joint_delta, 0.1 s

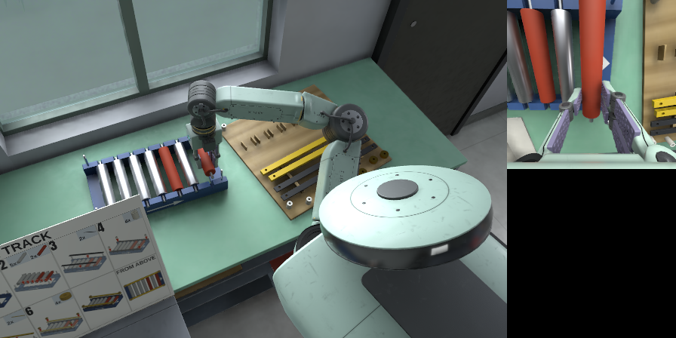R joints 55 115 -75 106 -62 97 69, 666 27 92, 0 0 -100, -25 -97 0, 31. Torso joints 604. Base. Camera 34 403 1083, 44 -39 -81, -60 -79 5

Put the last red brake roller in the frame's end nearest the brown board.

R491464506516468507521491 B500500500
